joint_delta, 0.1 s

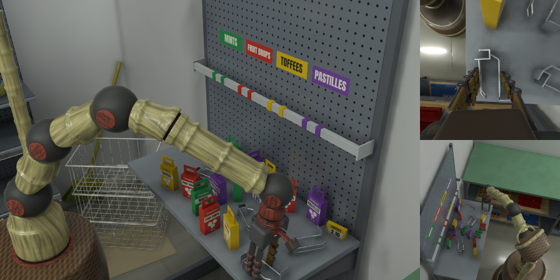R joints 13 31 20 69 5 66 -147, 684 -132 24, -9 10 -99, 75 66 0, 48. Torso joints 22. Base. Camera 604 -994 924, -4 86 -51, 100 3 -4

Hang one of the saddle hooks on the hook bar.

R500501500500500500500490 B500500500
